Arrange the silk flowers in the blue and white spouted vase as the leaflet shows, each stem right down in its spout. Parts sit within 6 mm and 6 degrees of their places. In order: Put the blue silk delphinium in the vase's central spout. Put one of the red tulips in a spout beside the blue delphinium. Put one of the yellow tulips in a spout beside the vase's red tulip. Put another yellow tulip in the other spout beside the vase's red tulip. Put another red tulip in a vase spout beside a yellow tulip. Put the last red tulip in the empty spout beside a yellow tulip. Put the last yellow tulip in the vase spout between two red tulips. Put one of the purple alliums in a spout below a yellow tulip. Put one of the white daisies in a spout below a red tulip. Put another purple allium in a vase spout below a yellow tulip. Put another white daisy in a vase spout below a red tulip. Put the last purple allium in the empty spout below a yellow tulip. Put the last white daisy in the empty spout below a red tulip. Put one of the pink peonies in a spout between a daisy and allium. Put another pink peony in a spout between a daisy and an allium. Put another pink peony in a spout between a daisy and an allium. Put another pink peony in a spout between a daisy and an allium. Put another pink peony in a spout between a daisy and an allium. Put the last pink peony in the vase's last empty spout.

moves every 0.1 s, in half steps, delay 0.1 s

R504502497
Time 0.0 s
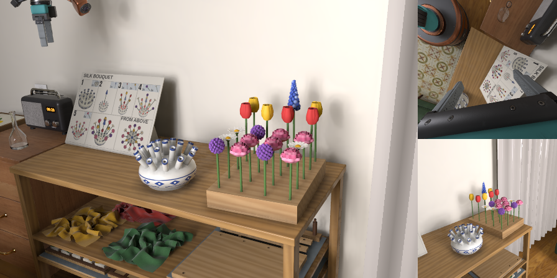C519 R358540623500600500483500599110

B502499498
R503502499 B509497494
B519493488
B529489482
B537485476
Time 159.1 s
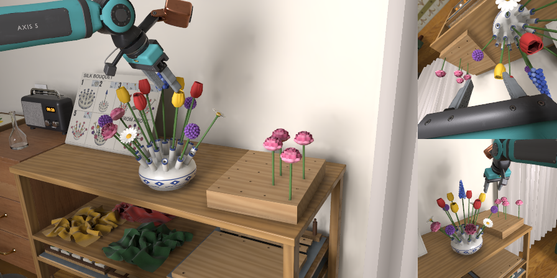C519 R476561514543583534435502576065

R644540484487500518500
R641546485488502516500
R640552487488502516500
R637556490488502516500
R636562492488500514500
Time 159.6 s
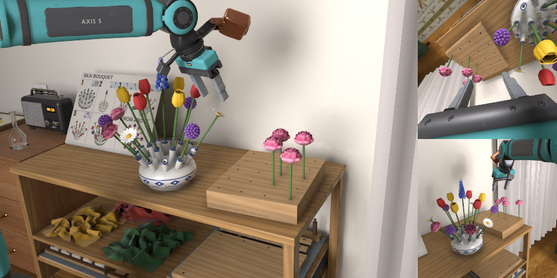C519 R507571510531591526435501576065

R632568494489500513500
R628576494490500511500
R614582496491500509500
R593584497494500508500
R562572497496500504500
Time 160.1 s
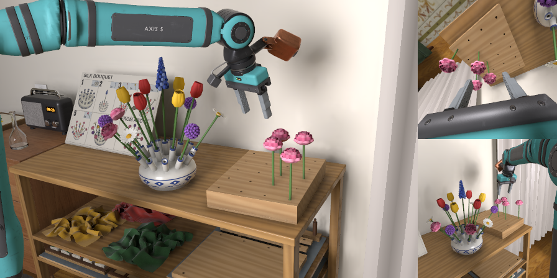C519 R532585509523595520435500576065

R534556499
R513532497
hold
hold
hold
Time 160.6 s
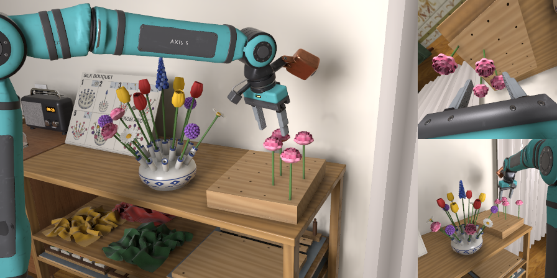C519 R536592509522596519435500576065

R498500499
hold
hold
R497498496
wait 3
R498516499
R498534499
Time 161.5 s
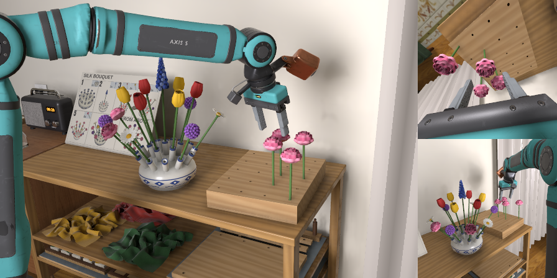C519 R536592509523596519435500576065

R498554499
R498564499
R496558498
R496544498
R496526498
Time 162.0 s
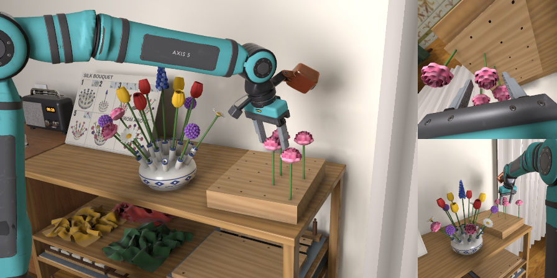C519 R536603509522596519435500576065

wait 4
R498500499500500500460
R498500499500500500460
R498500499500500500460
hold
hold
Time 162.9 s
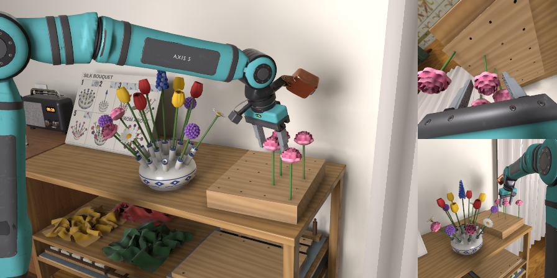C519 R536604509522596519435500576062

R499500497500500500460
R499500497500500500490
R498500499500500500490
R496488498500500500490
R496468498
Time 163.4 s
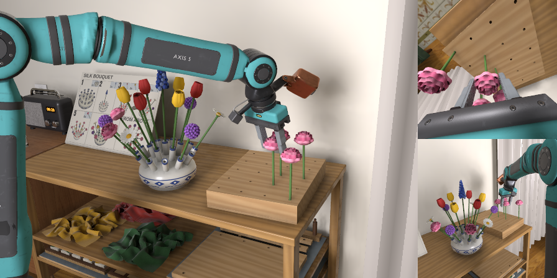C519 R536604509522596519435500576050

R496436498
R498406499
R492392512
R485390530
R473400558
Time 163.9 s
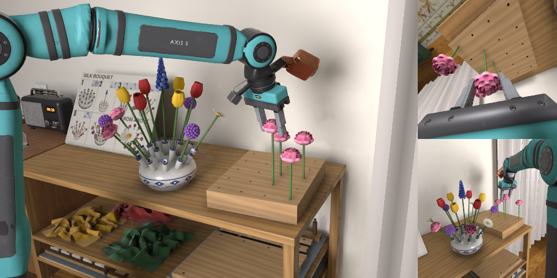C519 R536588510522596519435500576050

R460408585
R451418607
R443426619
R440438624
R438448630
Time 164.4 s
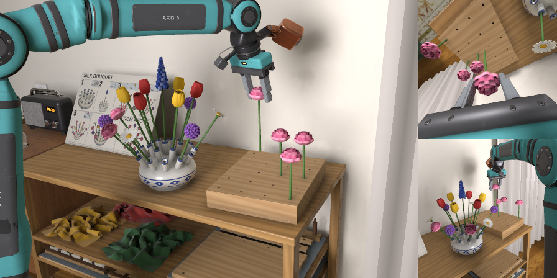C519 R526571533522596518435500576050

R437458632
R433466634
R429474634500500500500
R423482632496500500500
R417486626491500500500
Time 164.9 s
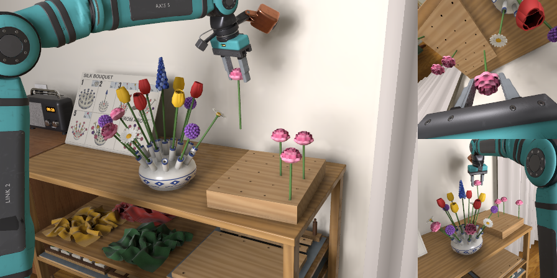C519 R514565559523596517435502576050

R409490620483500498500
R400492611476500499500
R388492599470500498500
R379494585465500498500
R372500573463500497500
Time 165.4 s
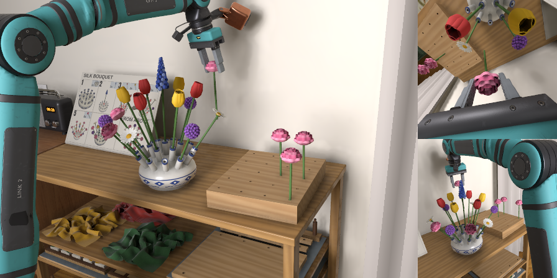C519 R496563578523597502436514575050

R367508566462500497500
R367522561459500497500
R370538560461500498500
R378556562461500498500
R391570557467500499500
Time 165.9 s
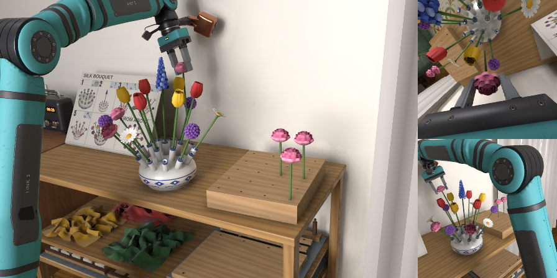C519 R471568592525594477436534569050

R407582548471500499500
R429580530480500499500
R454570508487500500500
R475548496
R488526492
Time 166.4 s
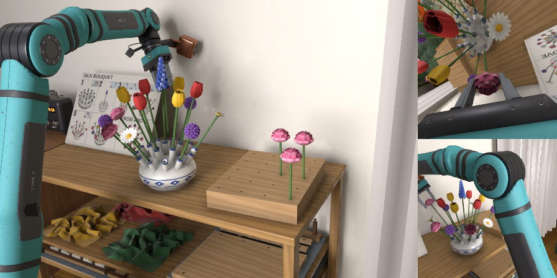C519 R458582598526589464436544563050

hold
hold
R498502499
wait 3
R496506494498500499500
R497514487
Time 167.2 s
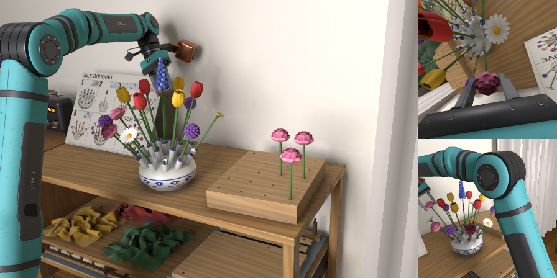C519 R458583597526589463436544563050

R498524481
R500532478
R499536475
R499538475
R499536475
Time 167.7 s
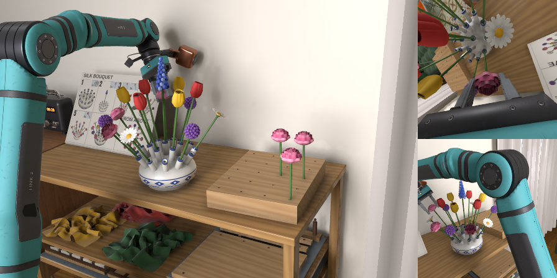C519 R458590593526589463436545563050

R499536475
R499528479
R499522484
R499512488
hold
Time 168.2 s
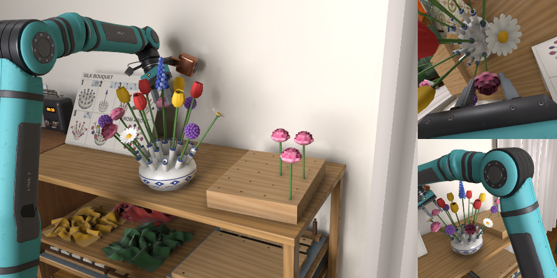C519 R458594590526589463436545563050

hold
R499504497
hold
hold
R498500499
hold
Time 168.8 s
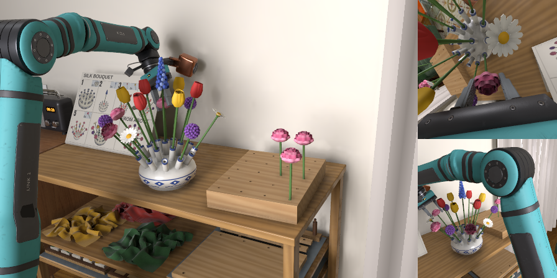C519 R458594590526589463436545563050

hold
hold
R499500497500500500516
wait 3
R496494503
R496480513
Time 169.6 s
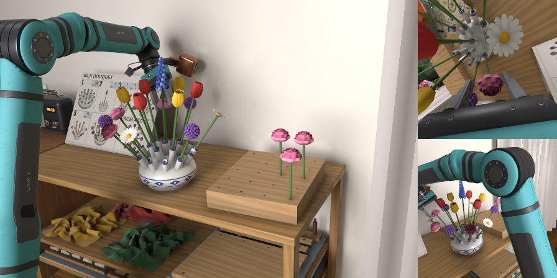C519 R458594590526589463436545563066

R501460525500502500500
R513438533503504499500
R534424530507506499500
R563420513510508498500
R589428488513510497500
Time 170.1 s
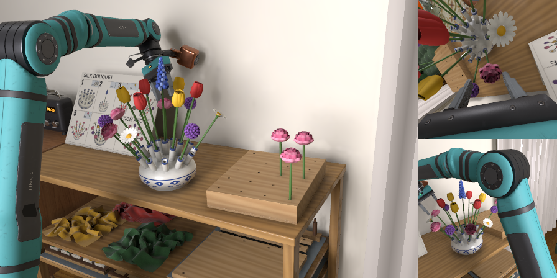C519 R461584595525590464437544565066

R607442460515514496500
R616460437518516495500
R617476417521518495500
R613490407522518495500
R609500398523520494500
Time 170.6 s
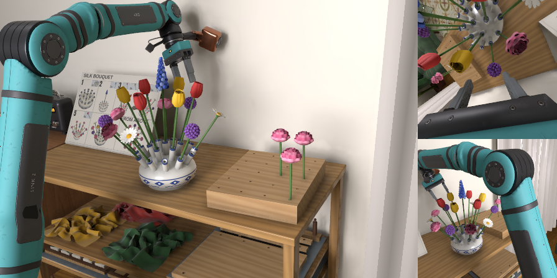C519 R482575586524593472445537575066

R604506393523520494500
R604508393525522495500
R604510393526522493500
R604510393526522493500
R604510393526522493500
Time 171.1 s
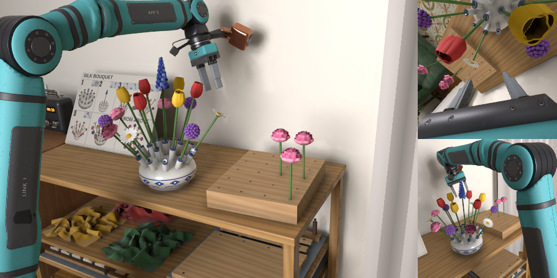C519 R503576565523596484458525587066

R604512393523522494500
R604514393523520494500
R604518393523520494500
R604524393521518495500
R602532394521518495500
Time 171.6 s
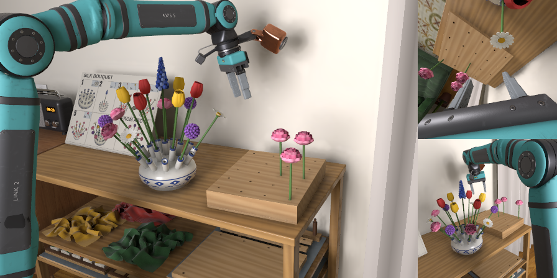C519 R524579544526597496472511595066

R597540399516516495500
R587548409513512495500
R571554426511510496500
R547554450
R526546470504504497500
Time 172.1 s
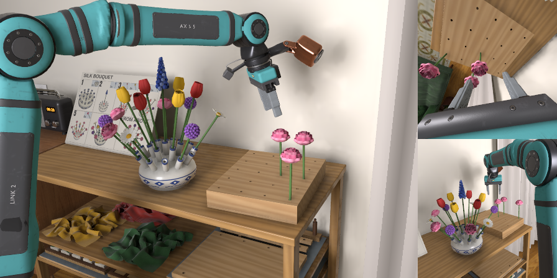C519 R541587526528596504481501598066

R512530486
R503514495
hold
hold
R498516499
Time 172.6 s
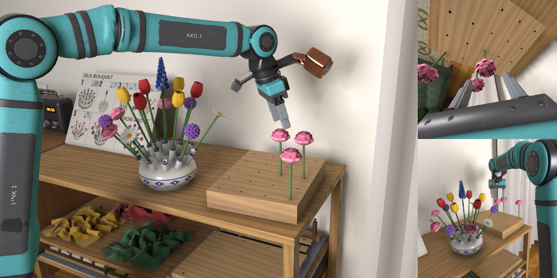C519 R544592523529596505482501598066

R498534499
R498556499
R498564499
R498558499
R496544498
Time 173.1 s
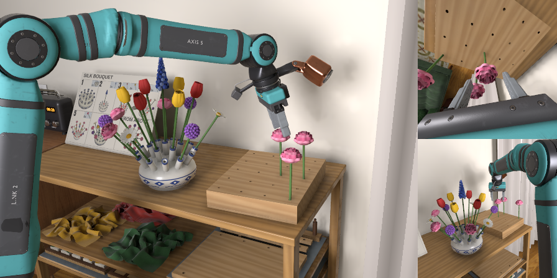C519 R544600524529596504482501598066

R498524499
hold
hold
hold
R496500498
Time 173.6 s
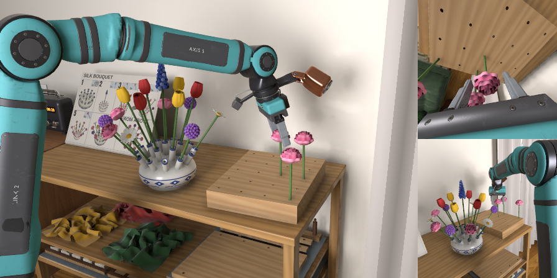C519 R544604523529596505482501598066

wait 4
R496500498
hold
hold
R498500499503500499460
R498500499503500499460
R498500499500500500460
R498500499500500500490
R498490499500500500490
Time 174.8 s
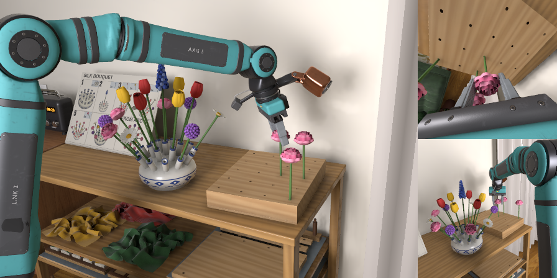C519 R544604523529596505482500598049

R498472499500500500490
R496442498
R496410498
R489390499504496504500
R475382501510492512500
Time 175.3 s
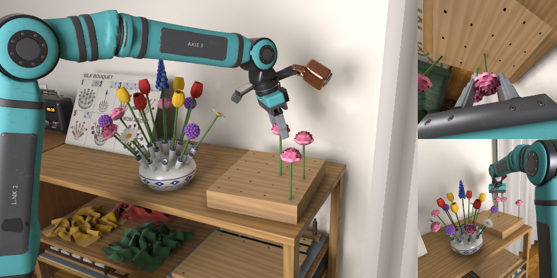C519 R543593523528596505482500598049

R458392504515486519500
R439408505520482523500
R423430506522478527500
R411450507523476529500
R404468508522476531500
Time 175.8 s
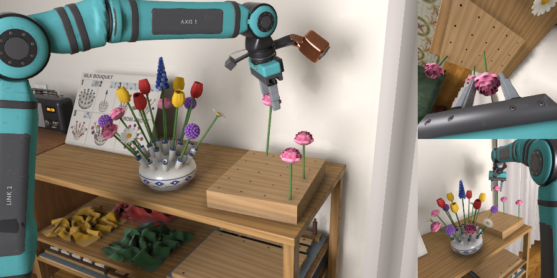C519 R532576525513597519472485595049

R401484511524476532500
R395498513524474532500
R393510514526474533500
R394528516524476532500
R399542519523478529500
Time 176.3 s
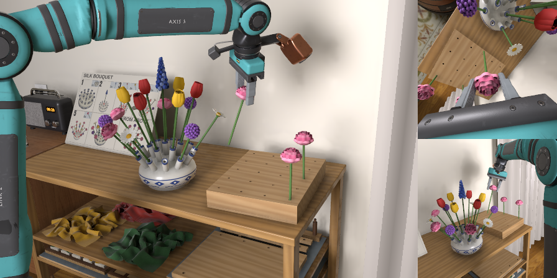C519 R513575528488593535462463585049

R415548518519482525500
R437546515513488518500
R460536509
hold
R491510500502498501500
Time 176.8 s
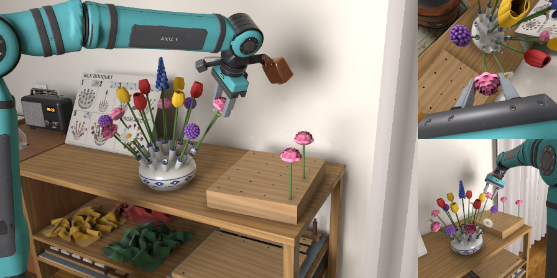C519 R501582531474587542460451578049

hold
hold
hold
R493508501
R487514503501500503500
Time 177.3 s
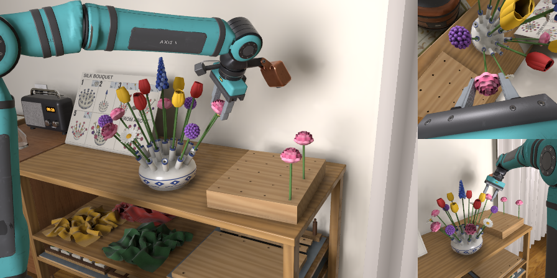C519 R501583531474587542460451577049

R481524506
R478530509
R475534510
R475538510
R475538510
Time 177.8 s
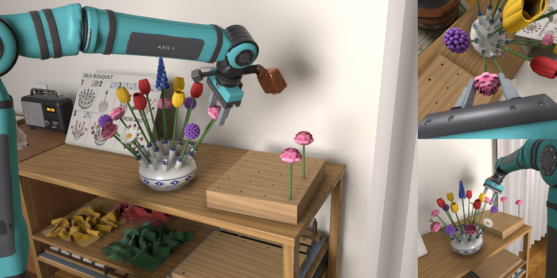C519 R497589533473587542460450577049

R476536508
R479530507
R484522505
hold
hold
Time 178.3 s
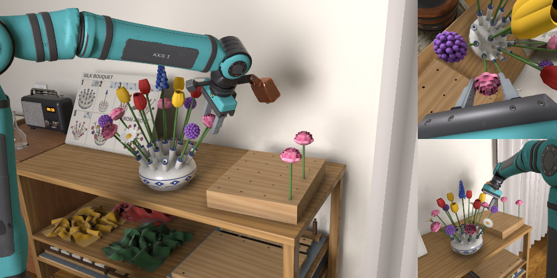C519 R494594534473587542460450577049

R496506500
hold
hold
R498500499
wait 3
R498500499500500500517
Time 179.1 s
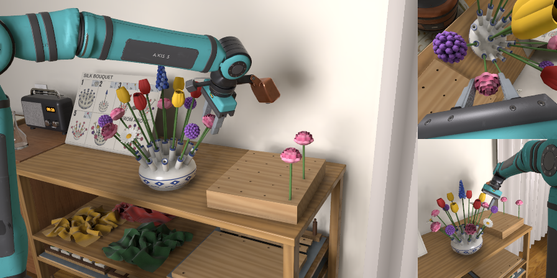C519 R494594534473587542460450577049

hold
hold
hold
R500496496
R508482493501500498500
R527464487500500496500
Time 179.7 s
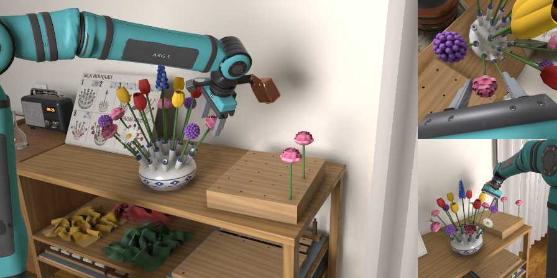C519 R495593534473587542460450577066

R555440478497498487500
R585428469495498479500
R610428463491496469500
R627440460490496462500
R638458461488494456500
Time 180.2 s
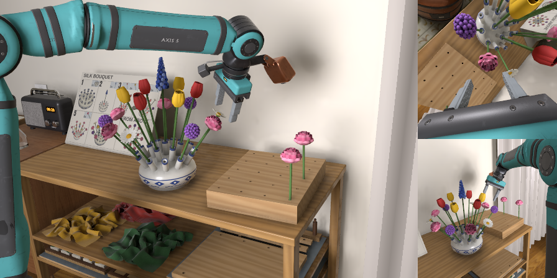C519 R513580528487592538451461578066

R644476462490494453500
R644492462488492452500
R646510463489494450500
R644526462488494452500
R639540464489494454500
